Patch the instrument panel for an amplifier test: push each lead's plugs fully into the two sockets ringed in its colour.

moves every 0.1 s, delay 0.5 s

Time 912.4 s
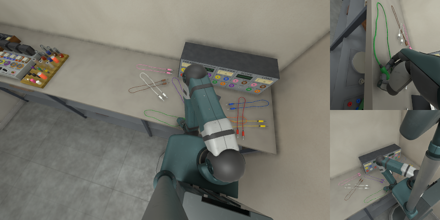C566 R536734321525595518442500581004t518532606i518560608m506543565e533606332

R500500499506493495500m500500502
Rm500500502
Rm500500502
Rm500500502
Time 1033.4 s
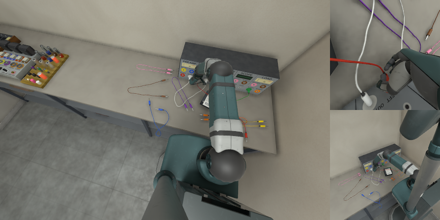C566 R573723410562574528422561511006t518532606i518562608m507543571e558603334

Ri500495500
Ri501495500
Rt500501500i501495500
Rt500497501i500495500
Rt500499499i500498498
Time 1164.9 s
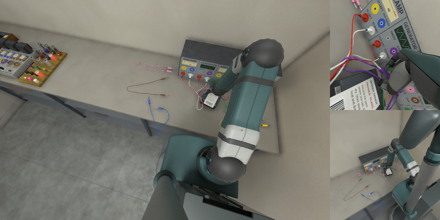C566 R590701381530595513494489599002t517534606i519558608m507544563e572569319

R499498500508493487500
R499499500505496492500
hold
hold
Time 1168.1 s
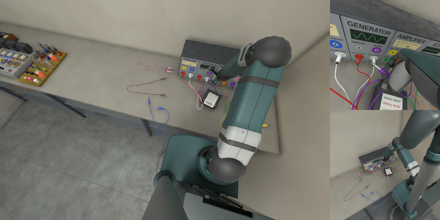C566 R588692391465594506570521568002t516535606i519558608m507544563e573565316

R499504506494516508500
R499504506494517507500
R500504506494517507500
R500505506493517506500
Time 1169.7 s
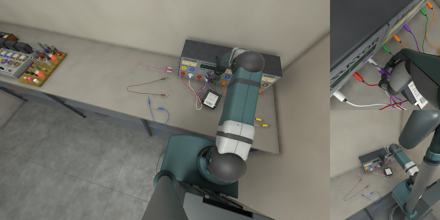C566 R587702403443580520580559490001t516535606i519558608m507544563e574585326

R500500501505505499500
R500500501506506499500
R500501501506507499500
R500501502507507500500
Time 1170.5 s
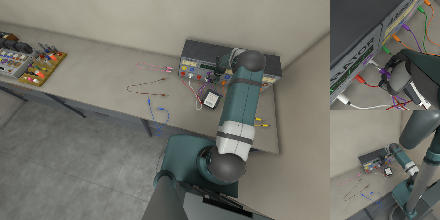C566 R587702404446579530580559488001t516535606i519558608m507544563e574584326

R502500506
R501500503
hold
hold
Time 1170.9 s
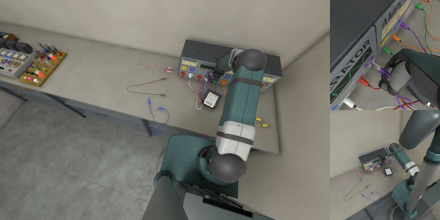C566 R587702406449576539579560487002t516535606i519558608m507545563e573583326

hold
R501498502496501501500t505520488i504481487
R502497505493502503500
R502498506493502502500i504480486
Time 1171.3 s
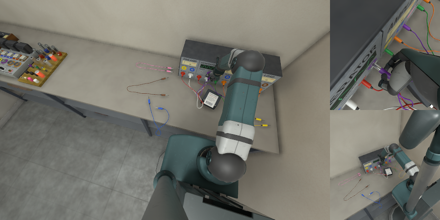C566 R588702408449576539579560487002t516535606i519558608m507545563e573584326

R502499506496501501500
R502499507
R502499508
R502500506500500500500
hold
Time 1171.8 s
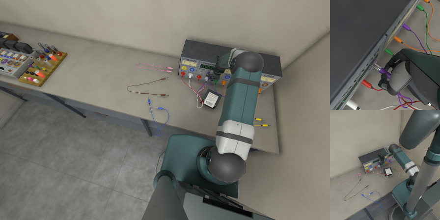C566 R588702409448577536578560483002t516535606i519558608m507545563e574586327

hold
hold
R500500501t504516491i503484490
R500500500t502506497i501494497
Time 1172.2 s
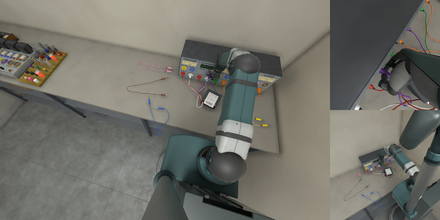C566 R589701411447578534577561480002t516535606i519558608m507545563e574590328

R500500499t500499500i500501500
R500500498500501500500t500497501i500503500
R499500495500503501500t500496501i500503499
R497500491500505501500i500502499
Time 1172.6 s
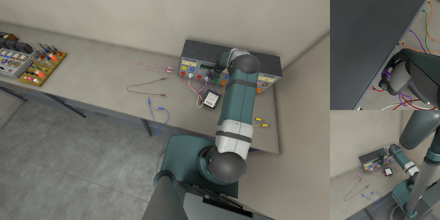C566 R589702411447578534577561480002t516535606i519558608m507545563e574590328

R497500489500506501500t500498499i500501500
R497500488501506501500t501501499i500502500m500499503
R497501489501506501500i499501500m500498507
R497500490500506501500m500498507
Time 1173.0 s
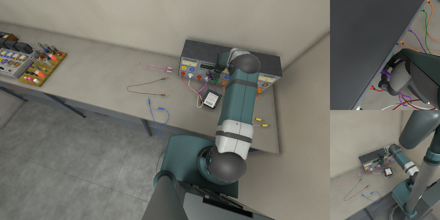C566 R589701411447578534577561480005t516533606i519560609m507545563e574589328

R498500493500504501500t501500500m500499507
Rm500500505
R500500500
hold
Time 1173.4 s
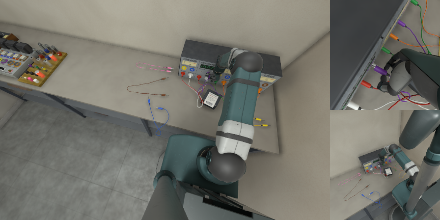C566 R588702407449577539574562474008t516530606i519562608m507545564e574585327

Rt501505500i501495500
hold
Ri500495500
Ri500495500
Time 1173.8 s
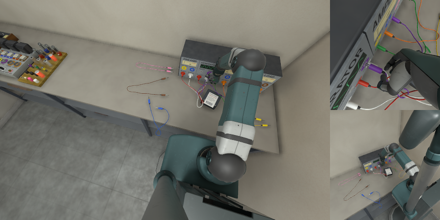C566 R587702404451576542572563470007t517531606i518563608m507543572e573583326

Ri501495500
Rt500501501i501495500
Rt500499500i501498499
Rt500504497i501495496m500500498
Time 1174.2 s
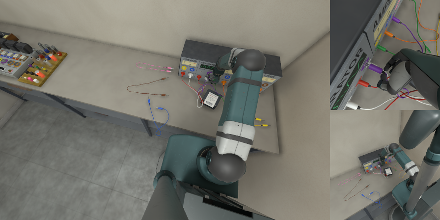C566 R587702404451576542572563470001t518535606i519559608m507543574e573583326

Rt501509494i502491493m500500497
Rt501511493i501490493
R500500501t501512493i501488493m500500497
R501500504t501512494m500500497
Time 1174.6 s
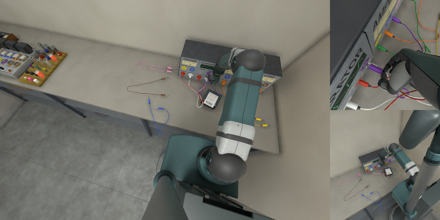C566 R587702404451576542572563470000t518536606i519554608m507543574e573583326

R502500507500500500500m500500497
R502499509m500500497
R503499511
R503499512t504512494i502488493m500500497
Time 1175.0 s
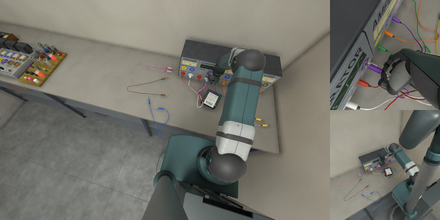C566 R587702404451577542572563470000t518537605i523553607m507543571e573583326

R504499514
R503501514
R503499512m500501498
R502500511
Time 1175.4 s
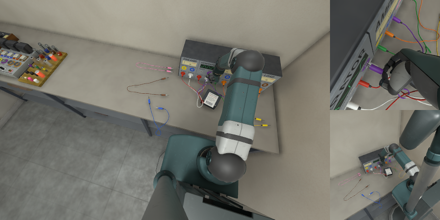C566 R587702406451577541572563469000t515538605i520553607m507543567e573585327

hold
hold
R501500507m500501499
R501500504t503507496i501494496m500500502
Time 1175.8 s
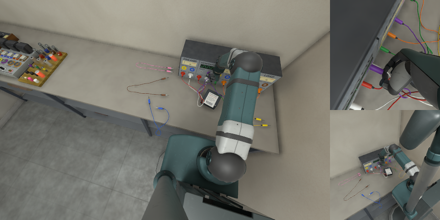C566 R588702408451577542572563469000t515538605i519552607m507543565e574587328

R500500502t503498500i500505499m500499507
R500500500t502491502i498513500m500499506
R500500499t502489503i498514501m499499508
R500499497t501489503
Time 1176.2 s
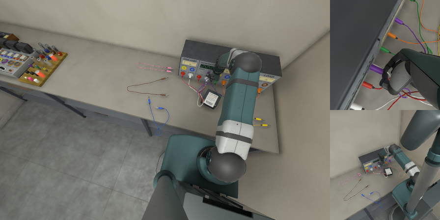C566 R588702409451577541572563469000t515538605i519552607m507544563e574587329

R503493492500501500500t501496500i500503501m500500505
R505489489t500500499
R504492491500501500500i500499500
hold
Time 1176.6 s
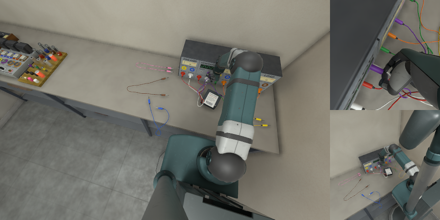C566 R588702408451576542572563470000t516536605i519557606m507544568e573586327

hold
hold
R501494495
R502487490500501500500
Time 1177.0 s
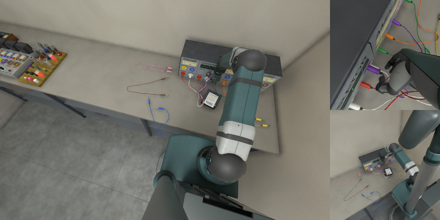C566 R589699405452576543572563469013t518527607i518566608m506543574e574582325

R500480487
R497476485500500500500
R491472481501495499500
R485473477503490498500
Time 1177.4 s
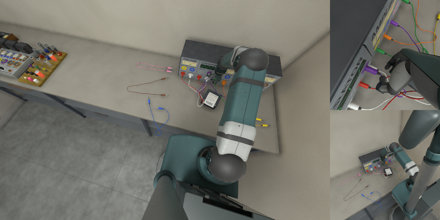C566 R589699404452576543571563469013t517527607i517566608m507544575e574581325

R477484476504486496500
R470496478504483496500
R467506481504482496500
R466511483504482496500
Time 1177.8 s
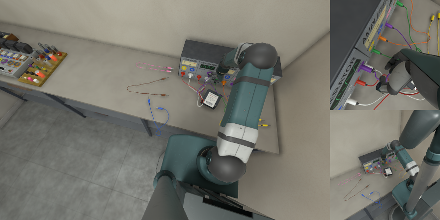C566 R589691399452576543571563468013t517527607i517566608m507544575e573573321

R466514483505482496500
R467515484505482495500
R467515485505482495500
R467515485504482495500
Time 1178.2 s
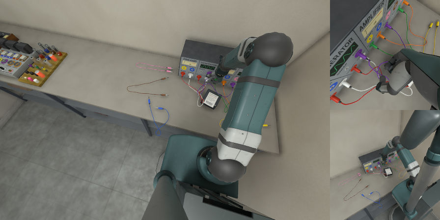C566 R580684389448576538578560486013t517527607i517566608m507544575e569561314

R468514485504483495500
R468514485505483495500
R468514485505483495500
R468514485505482495500
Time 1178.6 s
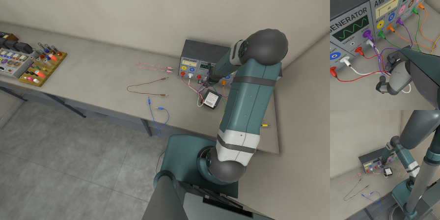C566 R566690382444578529583555511013t517527607i517566608m507544575e563559314

R468514486505482495500
R468513486505483495500
R468513486505483495500
R468513485505483495500
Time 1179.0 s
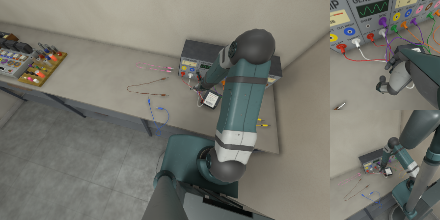C566 R553696375444580520580547536013t517527607i517566608m507544575e557560316

R468513485505483495500
R469513486505483495500
R469513486506483495500
R469513485506483495500
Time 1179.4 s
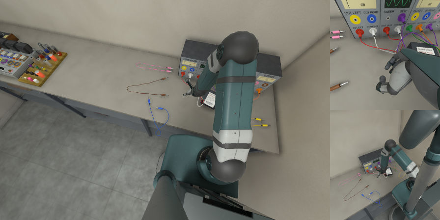C566 R540702368446583511571538559013t517527607i517566608m507544575e551564318

R469513485506483495500
R469513486506483496500
R469513486506483496500
R470512486507483496500
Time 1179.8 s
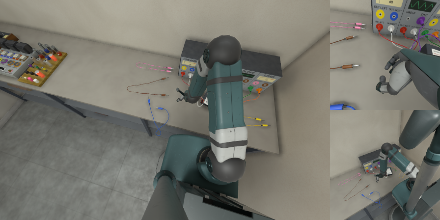C566 R528707362450586504555528578013t517527607i517566608m507544575e542568321

R470512485507483496500
R470513485507483496500
R469513485507483495500
R472512486506484496500
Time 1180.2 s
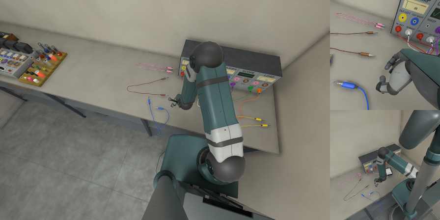C566 R514714355456590500533516593013t517527607i517566608m507544575e531576323

R482507490504490498500
hold
R498500499
R499500500500500500500
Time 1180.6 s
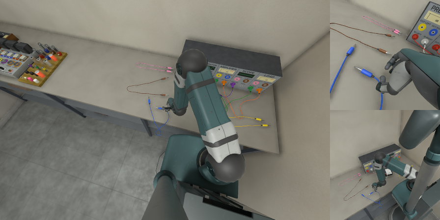C566 R502719349463593499509505600013t517527607i517566608m507544575e520583322

R499500502
R496504509
R494508515
R495512512
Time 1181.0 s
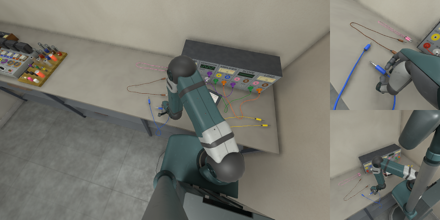C566 R496722346466594499497500600013t517527607i517566608m507544575e517586322

R497513506
R499511502
R500509501
R501505500
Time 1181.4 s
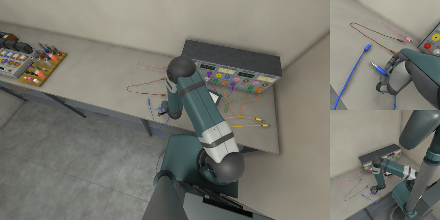C566 R495723348466594499497500600013t517527607i517566608m507544575e516586322

hold
hold
hold
hold
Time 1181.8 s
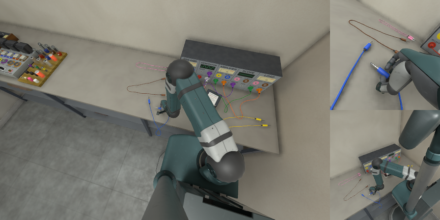C566 R494728351466594499497500600013t517527607i517566608m507544575e516592323

Rt500504500i500495500
R500501500
Ri500495500
Rt500503500i501495500
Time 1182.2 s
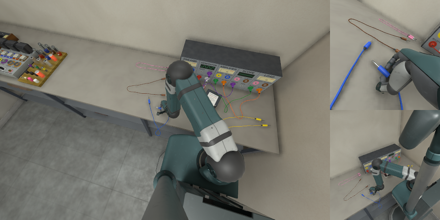C566 R494729351466594499497500600012t517528607i517566608m507544575e516593324

Ri501495500
Rt500498499i500499499
Rt500505497i501495496m500500498
Rt501511494i502489493m500500497
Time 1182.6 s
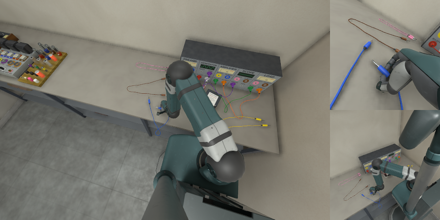C566 R494729351466594499497500600008t518530607i518562608m507544575e516593324

Rt502516493i503486492
Rt501510495i502491495m500500497
Rt501508497i501492497m500500497
Rt501505498i501494498m500500497
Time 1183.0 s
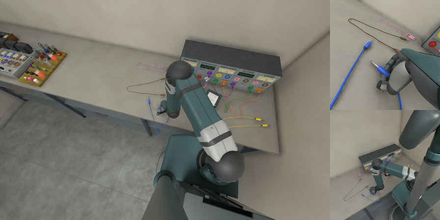C566 R494729351466594499497500600006t518530606i518559607m507544574e516593324

Rm500500497
Rm500500497
Ri501492496m500500497
R500497501
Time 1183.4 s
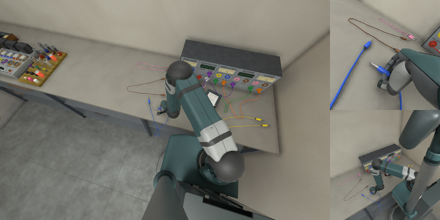C566 R494729351466594499497500600002t518534605i519558607m507544570e516593324

R500491501m500500497
R500484502
R501480503499501500500
R505479507498504502500m500501498
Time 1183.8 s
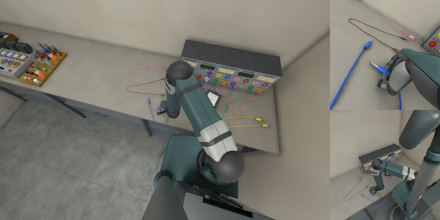C566 R494729351466594499497500600003t518534606i518558608m507544567e516593324

R510480512496510504500
R516483516494514506500
R519486518494516506500
R521488519494516506500
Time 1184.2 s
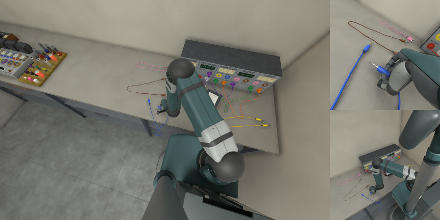C566 R494725352466594499497500600003t518534606i518558608m507544564e516589323

R521490519494517507500
R522491519494517507500
R522492520495517507500
R522492520495516506500
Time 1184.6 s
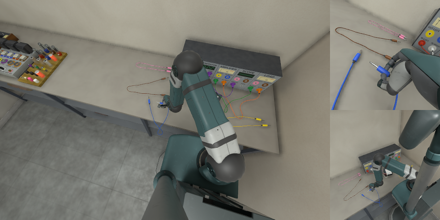C566 R498717357460592499512506599003t518534606i518558608m507545562e521581322

R522492519495516506500
R523491519495517507500
R523492519495517507500
R523492520495517507500
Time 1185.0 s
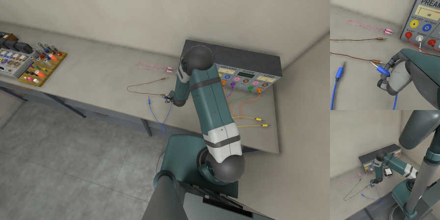C566 R506712365451587502535517592003t518534606i518558608m507545562e528577322

R523492520495517506500
R523491520496517506500
R523491519496517506500
R524492520496517506500t500505498
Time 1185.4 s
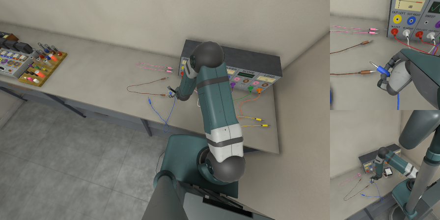C566 R515709373444582509554528579003t518534606i518558608m507545562e535574323

R523492520496517506500
R523491520496517507500t501507497i502491495
R523491520496517507500t501506497
R524491520496517506500t501507496
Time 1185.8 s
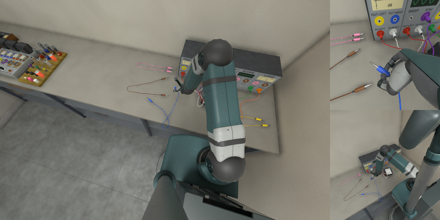C566 R524705382439577518568539562003t518534606i518558608m507545562e541572323

R524491520496517506500t501509496i502489494
R524492520496517506500t501510495i502488493
R523493521497518506500t502512494i503486492
R523496522497518506500t502514493i503485491
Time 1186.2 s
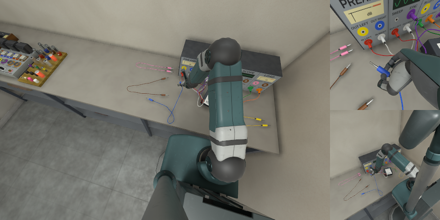C566 R533701391438573529577550541003t518534606i518558608m507545562e546571323

R522500523497517506500t502514492
R518507522497514505500
R511514519498508502500
R506515512
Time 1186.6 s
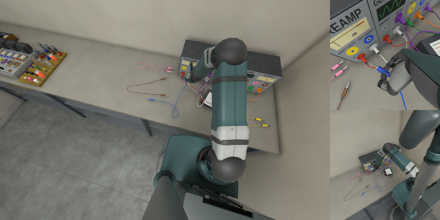C566 R543698400440569540579559518003t517534606i518558607m507545562e551571323

R503508505
Rt502510495i502488493
Rt502506498i501492496m500501499
Rt502504498i500493496
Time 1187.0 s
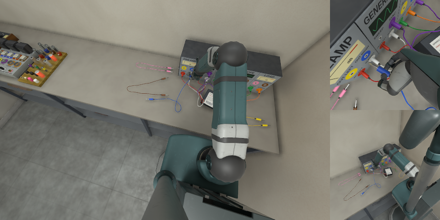C566 R550699410444566550576565497002t517534605i519558607m507545562e554576326

hold
R500500500500501500500m500500501
hold
R500500500500500500500
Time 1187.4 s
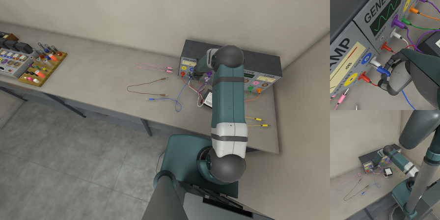C566 R551702412445567550576565497003t517534606i520558608m507545562e555581328

hold
R501500501501503501500
R501501504501508503500
R502501506501508503500
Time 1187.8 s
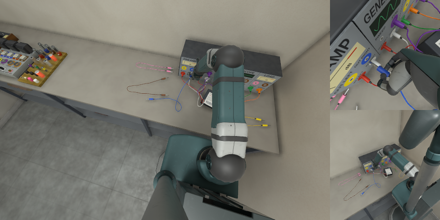C566 R551702412445566551576565496004t518534606i518558608m507546562e555581328

R502500507
R502500506
R502500505
R501500504
hold
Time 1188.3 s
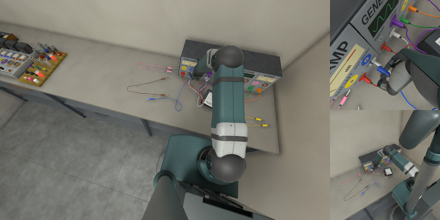C566 R552702413446565554574567493004t518534606i518558608m507546563e555581328

hold
Rt501506497i502491495
R501499501501500500500t502511495i503488493
R502498503503500500500t502510495
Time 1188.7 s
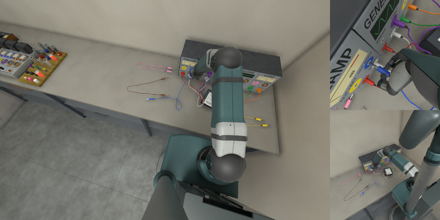C566 R553702416447564556573568491003t518534606i518558608m507546563e555583329

R502498505504499499500t501507497i500490495
R502496507t499509496i495488492
R502496509503499499500t500511495i496486490
R502499509t503513493i501484489
